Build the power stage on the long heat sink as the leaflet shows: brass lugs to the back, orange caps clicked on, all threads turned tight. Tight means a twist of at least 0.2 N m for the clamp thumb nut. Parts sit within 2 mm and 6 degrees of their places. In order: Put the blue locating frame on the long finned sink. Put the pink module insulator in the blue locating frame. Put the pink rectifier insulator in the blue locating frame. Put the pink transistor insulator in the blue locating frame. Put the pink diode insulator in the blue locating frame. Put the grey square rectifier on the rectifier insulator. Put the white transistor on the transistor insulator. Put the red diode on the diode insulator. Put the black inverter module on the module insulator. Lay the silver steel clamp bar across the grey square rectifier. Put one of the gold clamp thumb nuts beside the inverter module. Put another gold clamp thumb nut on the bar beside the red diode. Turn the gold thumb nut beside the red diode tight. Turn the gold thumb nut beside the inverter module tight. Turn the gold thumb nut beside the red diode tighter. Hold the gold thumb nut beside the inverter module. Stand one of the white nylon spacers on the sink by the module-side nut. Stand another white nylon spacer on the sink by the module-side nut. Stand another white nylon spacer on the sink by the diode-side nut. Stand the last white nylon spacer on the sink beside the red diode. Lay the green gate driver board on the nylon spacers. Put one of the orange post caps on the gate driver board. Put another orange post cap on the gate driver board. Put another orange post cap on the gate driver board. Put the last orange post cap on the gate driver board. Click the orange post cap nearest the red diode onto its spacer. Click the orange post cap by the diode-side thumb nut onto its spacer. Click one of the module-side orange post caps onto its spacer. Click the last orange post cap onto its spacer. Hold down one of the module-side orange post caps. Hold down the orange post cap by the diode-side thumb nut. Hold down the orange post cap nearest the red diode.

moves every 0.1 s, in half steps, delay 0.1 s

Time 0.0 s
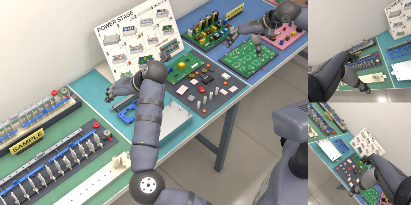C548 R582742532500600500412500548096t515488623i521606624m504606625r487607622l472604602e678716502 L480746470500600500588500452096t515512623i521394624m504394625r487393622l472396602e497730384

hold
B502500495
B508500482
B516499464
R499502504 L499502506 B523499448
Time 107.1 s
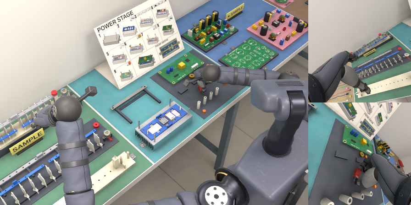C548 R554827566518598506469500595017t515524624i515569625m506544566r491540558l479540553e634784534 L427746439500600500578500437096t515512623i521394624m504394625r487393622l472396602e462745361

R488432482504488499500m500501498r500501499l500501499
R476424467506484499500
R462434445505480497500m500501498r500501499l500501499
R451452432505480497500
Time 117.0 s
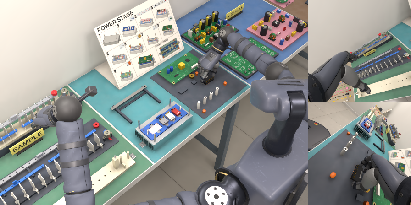C548 R563830582500600501426501433036t515511625i515582626m506543574r490540566l478539560e622777537 L427746439500600500578500437096t515512623i521394624m504394625r487393622l472396602e462745361

Rt500503500i500495500
Rt500499500i500499500
R500500500500502500500t500504499i501495499m500500499l501500499
R500498500500506500500t500509499i501491499m500500497r500500497l501500497e511496502
R500498500500510500500t501511499i501491499e519496502
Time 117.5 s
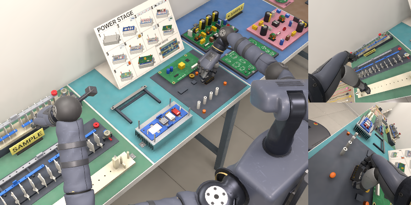C548 R563830582500600501425501434034t515512624i515578626m506543574r490540566l478539559e622777537 L427746439500600500578500437096t515512623i521394624m504394625r487393622l472396602e462745361

R502496500500520500500t501512499i501490499m500500497r500500497
R502496500500532500500m500500497r500500497l501501497
R502494500500538500500i501489499m500500497
R500492500500538502500m500500497r500500497
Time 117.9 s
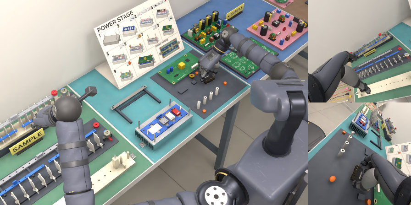C548 R563829582501600501414501448032t515513624i515578625m507544570r490540562l479539555e631779536 L427746439500600500578500437096t515512623i521394624m504394625r487393622l472396602e462745361

R500492498500538502500m500500497r500501497l500500498
R500494498500538500500
R500494500500538500500m500500497r500501497l500500498
R500492502500538502500
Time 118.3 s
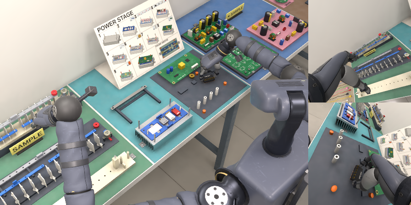C548 R563828582501600501404501470032t515513624i515578626m507544567r490541559l479540553e639780535 L427746439500600500578500437096t515512623i521394624m504394625r487393622l472396602e462745361

R500494502500538502500
R500494500500538500500m500501498r500501499l500501499
R501496498500536500500
R503494497500536500500
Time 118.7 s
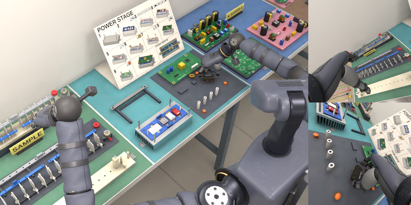C548 R563826582501600501400501501032t515513624i515578626m507544564r490542557l478540552e648779533 L427746439500600500578500437096t515512623i521394624m504394625r487393622l472396602e462745361

R505496497500538500500
R505498497500538500500
R505498497500538502500e526486496
R505498497500538500500
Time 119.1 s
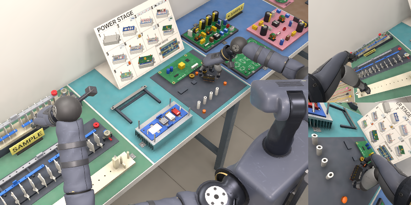C548 R564826581501600501404500529033t515513624i515578626m507545563r490542557l478541551e654777532 L427746439500600500578500437096t515512623i521394624m504394625r487393622l472396602e462745361

R505498497500538500500
R505500497500538500500
R505500497500538500500
R507500496500538500500
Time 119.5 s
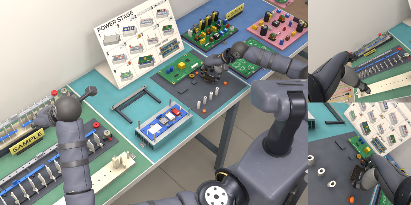C548 R565826580501600501416500554033t515513624i515578626m507545563r490542557l478541551e657776531 L427746439500600500578500437096t515512623i521394624m504394625r487393622l472396602e462745361

R505500497500538500500
R505500497500538500500
R503500497500538500500
R505500497500538500500
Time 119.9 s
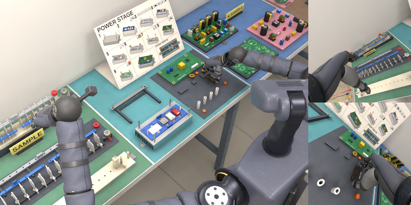C548 R567826580501600501434500575033t515513624i515578626m507545563r490542557l478541551e657777531 L427746439500600500578500437096t515512623i521394624m504394625r487393622l472396602e462745361

R505500497500538500500
R505500497500538500500
R505502497500538500500
R503504497500538500500
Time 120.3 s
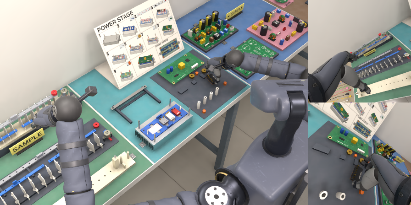C548 R568826579501600500454500589033t515513624i515578626m507545563r490542557l478541551e655779531 L427746439500600500578500437096t515512623i521394624m504394625r487393622l472396602e462745361

R503504497500538500500
R501504498500538500500
R502504500500538500500e475506506
R500504500500536500500
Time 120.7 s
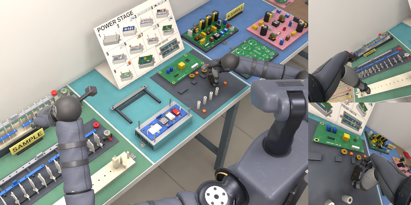C548 R568827579500600500481500598033t515513624i515578626m507545563r490542557l478541551e651782531 L427746439500600500578500437096t515512623i521394624m504394625r487393622l472396602e462745361

R500502500500536500500
R500502498500534500500
R500506500500522498500
R500512500
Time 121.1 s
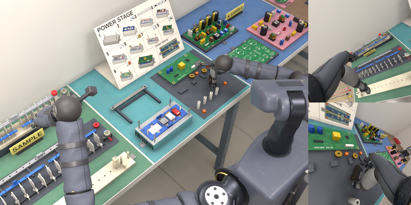C548 R568828579500600500510500600033t515513624i515578626m507545563r490542557l478541551e644784532 L427746439500600500578500437096t515512623i521394624m504394625r487393622l472396602e462745361

R500512500500502500500
R502510500
hold
hold
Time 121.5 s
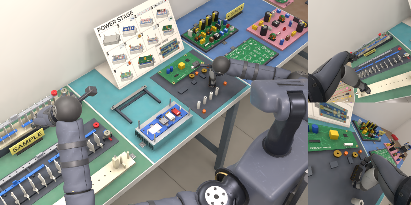C548 R568830579500600500512500599033t515513624i515578626m507545563r490542557l478541551e644785532 L427746439500600500578500437096t515512623i521394624m504394625r487393622l472396602e462745361

hold
Rt500506500i500495500
Rt500499500i500499500
Rt500498500i500501500
Rt500497500i500503500
Rt500497500i500504500
Rt500495500i500507500m500499503r500499502l500499502
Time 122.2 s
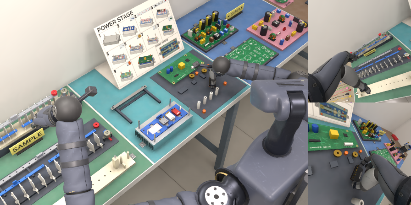C548 R568830579501600500511500599037t515510624i515581626m507545563r490542557l478541551e644785532 L427746439500600500578500437096t515512623i521394624m504394625r487393622l472396602e462745361

Rt500497500m500500506r500500504
Rm500498507r500499503l500499505
R500496500m500500506r500499506
R500490500m500500505
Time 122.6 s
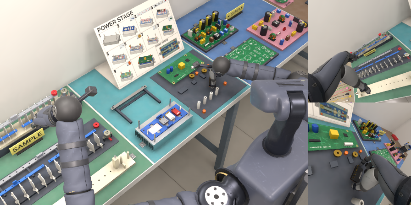C548 R568830579501600500511500599042t515507624i515586626m507543570r490541561l478539556e644785532 L427746439500600500578500437096t515512623i521394624m504394625r487393622l472396602e462745361

R500480500r500499505l501500502
R500470500m500500502r500500502
R500472500m500500501r500500502l500500502
Rl500500502
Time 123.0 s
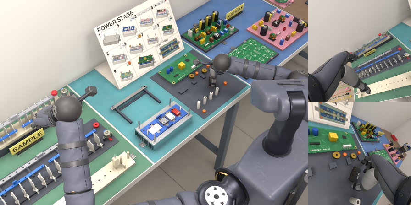C548 R568825579500600500511500599043t515507624i515586626m507543574r490540566l479539558e644783532 L427746439500600500578500437096t515512623i521394624m504394625r487393622l472396602e462745361

hold
hold
R500500500500492500500t500508500i500493500
R500500500500482500500t500511500i500490500
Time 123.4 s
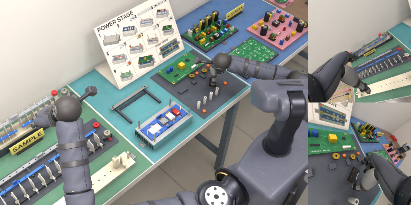C548 R568825579501600500509500600041t515509624i515585626m507544574r490540566l479539559e644783532 L427746439500600500578500437096t515512623i521394624m504394625r487393622l472396602e462745361

R500500500500474500500i500490500
R502500500500468500500t500509499i501492499r500500499
R500498500500464500500t499500500i500498500
R500498500500462500500t500504500i501492499
